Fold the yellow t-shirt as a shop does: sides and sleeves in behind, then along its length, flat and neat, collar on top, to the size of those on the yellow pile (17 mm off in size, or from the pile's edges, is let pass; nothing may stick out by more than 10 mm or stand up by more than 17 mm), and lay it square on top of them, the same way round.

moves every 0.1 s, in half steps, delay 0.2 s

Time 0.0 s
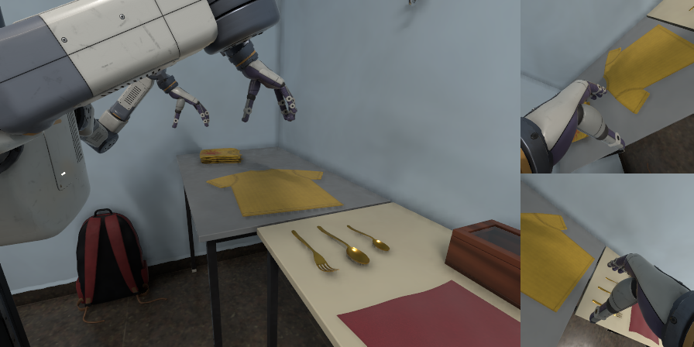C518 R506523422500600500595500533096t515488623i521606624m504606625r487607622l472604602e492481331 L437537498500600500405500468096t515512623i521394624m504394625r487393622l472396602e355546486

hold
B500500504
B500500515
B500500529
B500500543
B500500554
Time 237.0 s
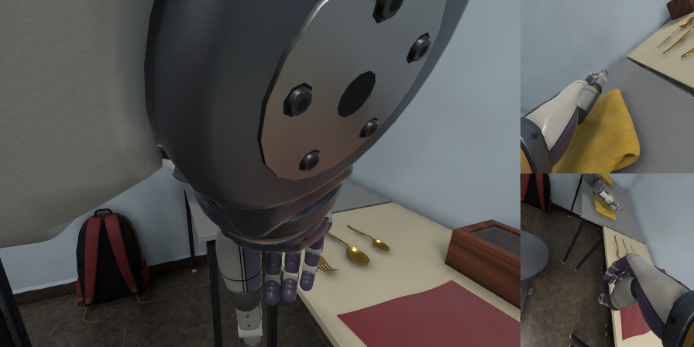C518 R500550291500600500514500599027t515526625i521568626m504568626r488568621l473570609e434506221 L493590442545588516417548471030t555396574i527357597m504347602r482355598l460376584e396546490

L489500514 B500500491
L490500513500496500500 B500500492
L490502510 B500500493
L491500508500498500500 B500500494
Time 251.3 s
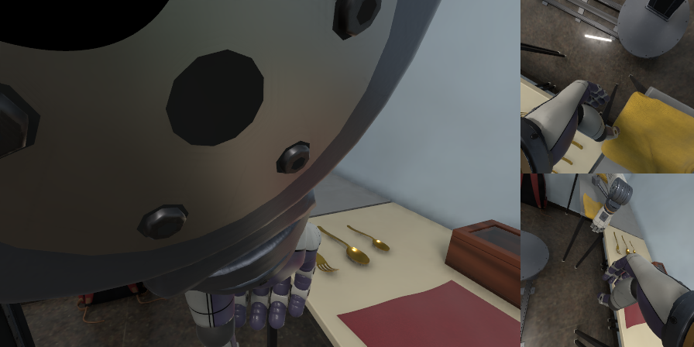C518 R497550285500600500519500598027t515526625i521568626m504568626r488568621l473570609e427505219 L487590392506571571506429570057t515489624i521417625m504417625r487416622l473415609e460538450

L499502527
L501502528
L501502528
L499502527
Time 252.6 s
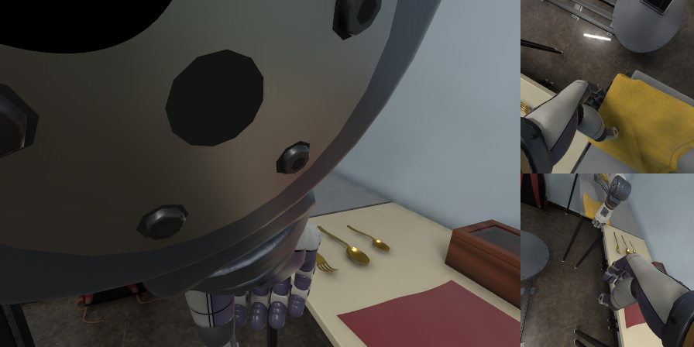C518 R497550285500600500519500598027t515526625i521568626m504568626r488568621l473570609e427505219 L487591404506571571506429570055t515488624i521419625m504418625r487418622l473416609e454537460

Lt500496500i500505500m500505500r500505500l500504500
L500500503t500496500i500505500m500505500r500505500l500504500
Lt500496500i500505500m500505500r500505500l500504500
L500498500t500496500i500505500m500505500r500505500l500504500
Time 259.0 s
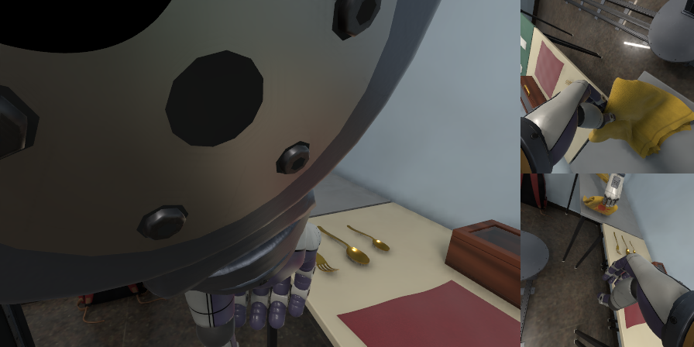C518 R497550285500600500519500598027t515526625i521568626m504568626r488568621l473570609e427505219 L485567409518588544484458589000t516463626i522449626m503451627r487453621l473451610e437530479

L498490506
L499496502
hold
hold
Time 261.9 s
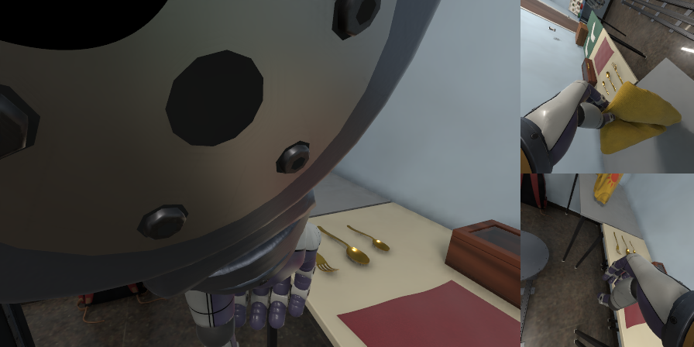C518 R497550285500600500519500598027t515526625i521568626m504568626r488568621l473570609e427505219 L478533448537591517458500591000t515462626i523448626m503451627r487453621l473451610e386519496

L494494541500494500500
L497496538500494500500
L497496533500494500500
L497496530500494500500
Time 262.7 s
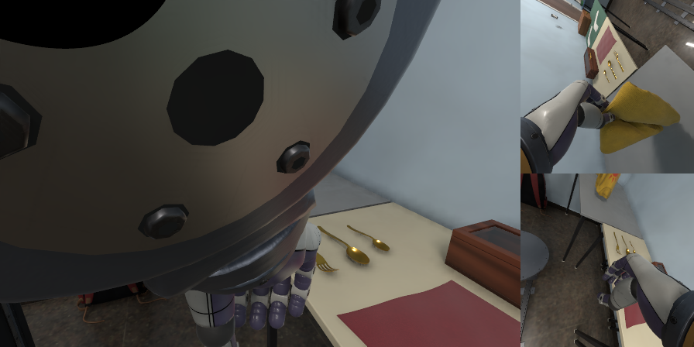C518 R497550286500600500519500598027t515526625i521568626m504568626r488568621l473570609e427505219 L476531463536591519452500588000t515462626i523448626m503451627r487453621l473451610e377517496

L500500500
hold
hold
hold
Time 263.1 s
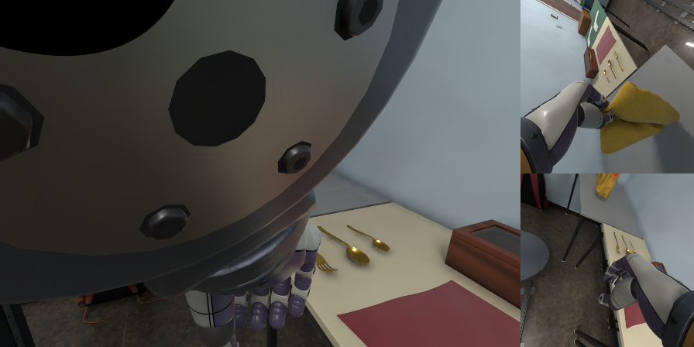C518 R497550285500600500519500598027t515526625i521568626m504568626r488568621l473570609e427505219 L476531463536591520452500588000t515462626i523448626m503451627r487453621l473451610e377517496

hold
hold
hold
hold
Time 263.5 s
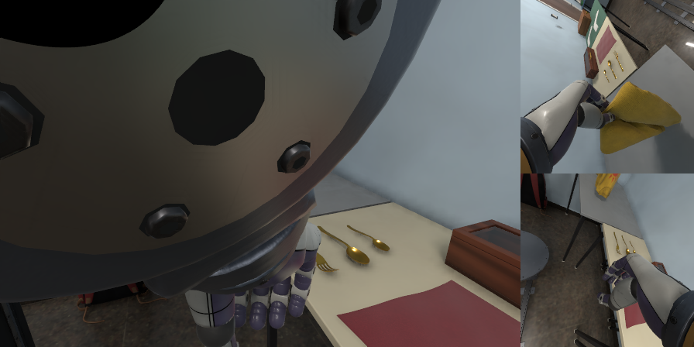C518 R497550285500600500519500598027t515526625i521568626m504568626r488568621l473570609e427505219 L476531463536591520452500588000t515462626i523448626m503451627r487453621l473451610e377517496

hold
hold
hold
hold
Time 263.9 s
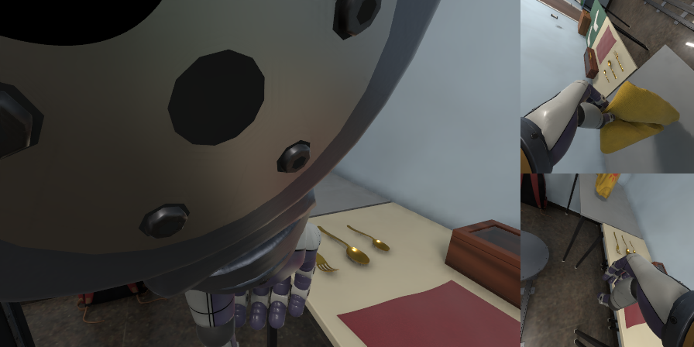C518 R497550286500600500519500598027t515526625i521568626m504568626r488568621l473570609e427505219 L476531463536591520452500588000t515462626i523448626m503451627r487453621l473451610e377517496

hold
hold
hold
hold
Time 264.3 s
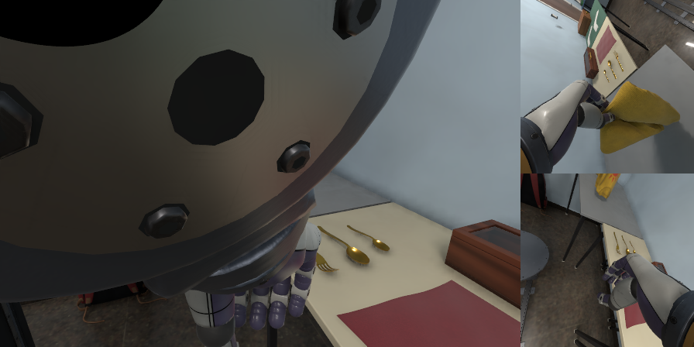C518 R497550286500600500519500598027t515526625i521568626m504568626r488568621l473570609e427505219 L476531463536591520452500588000t515462626i523448626m503451627r487453621l473451610e377517496

hold
hold
hold
hold
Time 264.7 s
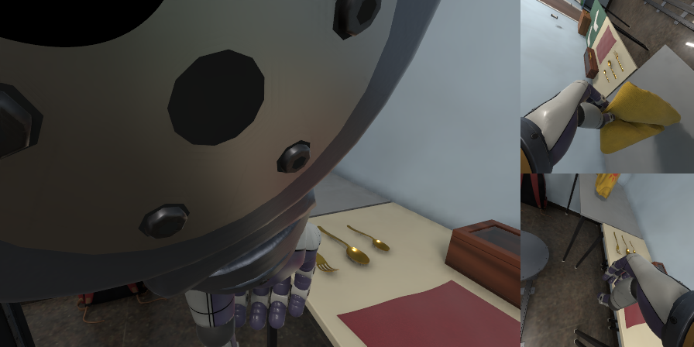C518 R497550285500600500519500598027t515526625i521568626m504568626r488568621l473570609e427505219 L476531463536591520452500588000t515462626i523448626m503451627r487453621l473451610e377517496

hold
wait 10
L500510500502500501500
L501520498505500504500
L501526498508500503500
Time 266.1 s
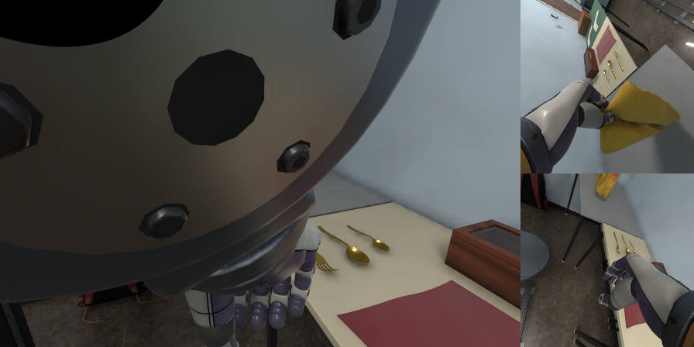C518 R497550285500600500519500598027t515526625i521568626m504568626r488568621l473570609e427505219 L476532463536591520452500588000t515462626i523449626m503451627r487453621l473451610e377517496

L502530497508500503500
L502532494508500503500
L503534492509500504500
L504536491509500504500
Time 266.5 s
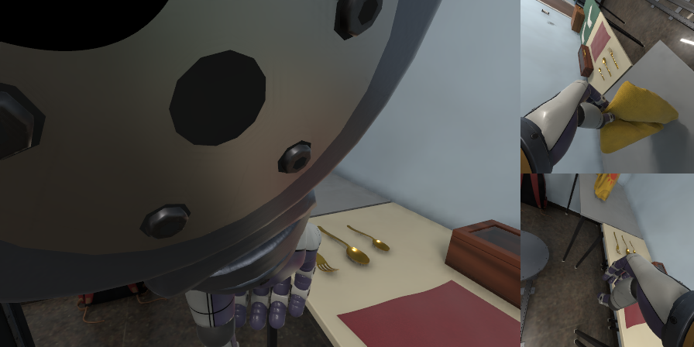C518 R497550285500600500519500598027t515526625i521568626m504568626r488568621l473570609e427505219 L476538463533591524452494587000t515462626i523449626m503451627r487453621l473451610e378517496

L507536488509500504500
L508536483511500506500e523504503
L510536480511500506500
L514534475511500506500
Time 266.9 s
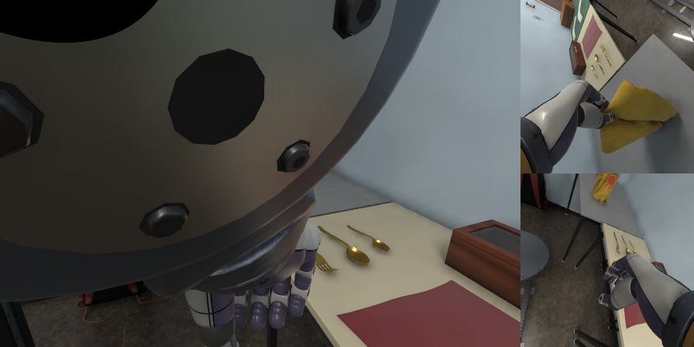C518 R497550286500600500519500598027t515526625i521568626m504568626r488568621l473570609e427505219 L477546460529590532452485587000t515462626i522449626m503451627r487453621l473451610e382519496

L515538471511500508500
L516536469512498507500
L516536469511500506500
L516536469511500506500
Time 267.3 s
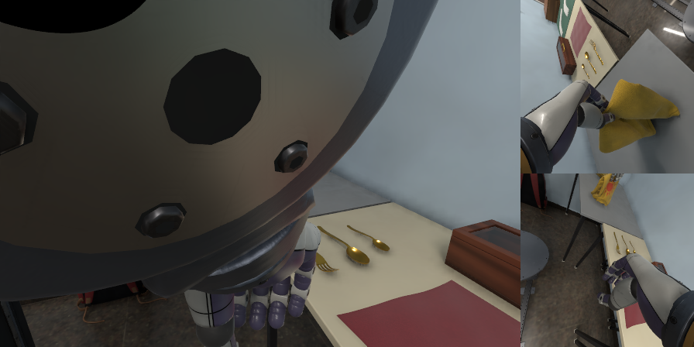C518 R497550286500600500519500598027t515526625i521568626m504568626r488568621l473570609e427505219 L480554455525589539453476585000t515462626i522449626m503451627r487453621l473451610e391522496

L516534469512500507500
L517532468512500507500
L517532468511500506500
L517532468511500506500
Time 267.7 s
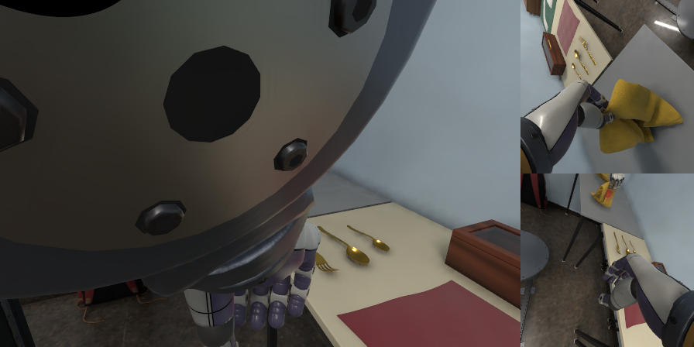C518 R497550286500600500519500598027t515526625i521568626m504568626r488568621l473570609e427505219 L483561449521586546454467583000t515462626i522449626m503451627r487453621l473451610e399526495

L516530469511500506500
L515526471511500506500
L516524469511500506500
L517522470509500504500e546508482
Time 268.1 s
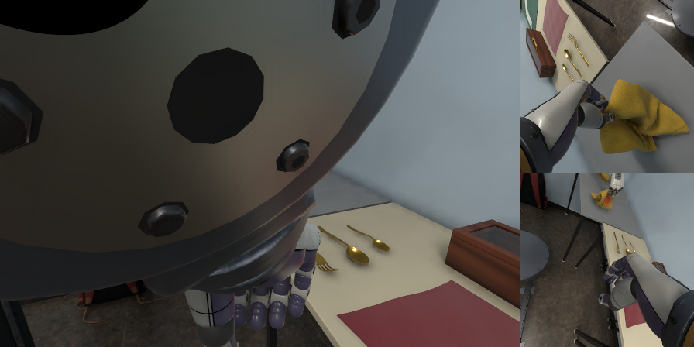C518 R497550286500600500519500598027t515526625i521568626m504568626r488568621l473570609e427505219 L487568442517583554456458579000t515462626i522449626m503451627r487453621l473451610e413531491

L516520472509500504500
L514518475508500503500
L511516476508502503500
L510514480508500503500
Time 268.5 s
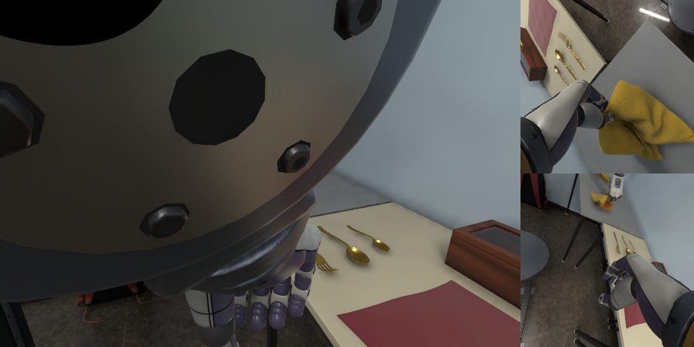C518 R497550285500600500519500598027t515526625i521568626m504568626r488568621l473570609e427505219 L490572436514580559457451576000t515462626i522449626m503451627r487453621l473451610e422533487

L510510483505500504500
L506508489
hold
hold
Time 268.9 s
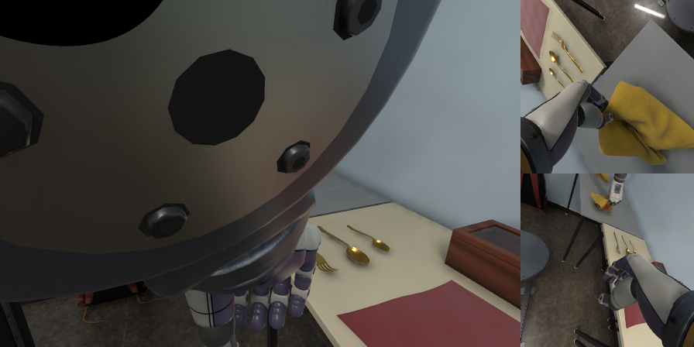C518 R497550285500600500519500598027t515526625i521568626m504568626r488568621l473570609e427505219 L492575433512578562459447574000t515462626i522449626m503451627r487453621l473451610e428535484

hold
hold
hold
L504502495502502504500
L504506491504504508500
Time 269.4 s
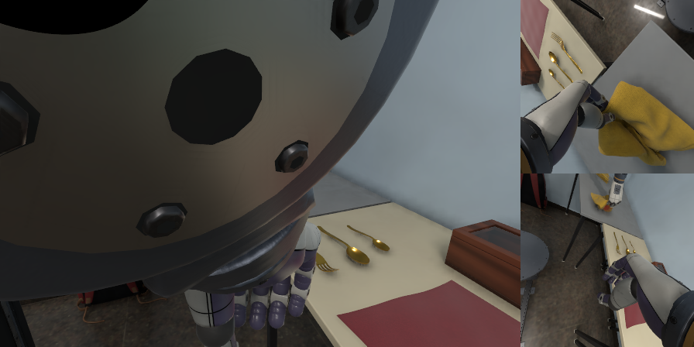C518 R497550286500600500519500598027t515526625i521568626m504568626r488568621l473570609e427505219 L492575433512578562459447574000t515462626i522449626m503451627r487453621l473451610e428535484

L507510488503504510500
L507512488504506511500
L507514488506506512500
L508514486505506514500
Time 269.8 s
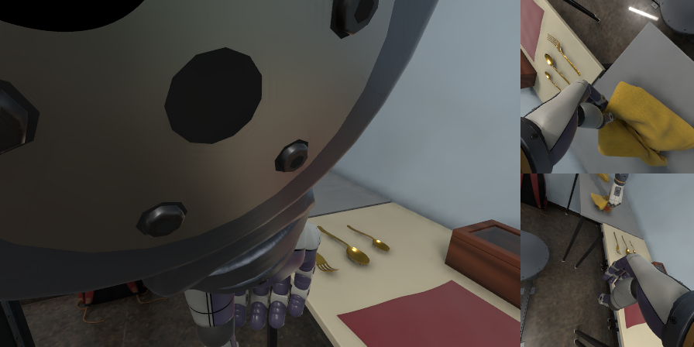C518 R497550285500600500519500598027t515526625i521568626m504568626r488568621l473570609e427505219 L493576431509577563464444574000t515462626i522449626m503451627r487453621l473451610e432535481

L508516486504506515500
L508518486504508515500
L507518488506508515500
L507518488506508515500
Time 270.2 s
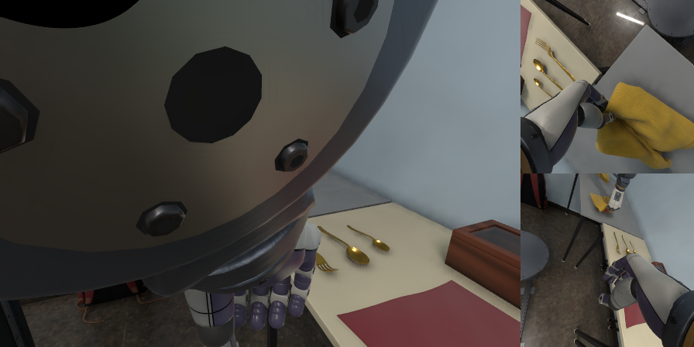C518 R497550285500600500519500598027t515526625i521568626m504568626r488568621l473570609e427505219 L494579429505576565473438574000t515462626i522449626m503451627r487453621l473451610e437536477

L506518489505508514500
L507520490505508514500
L506520492505506514500
L503518492503506512500
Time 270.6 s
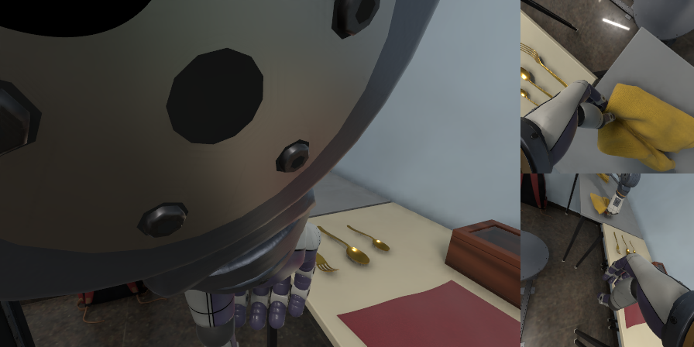C518 R497550285500600500519500598027t515526625i521568626m504568626r488568621l473570609e427505219 L496584426500573568485433572000t515462626i522449626m503451626r487453621l473451610e443538471

L502514494503506510500
L502512497503504510500
L502508497
hold
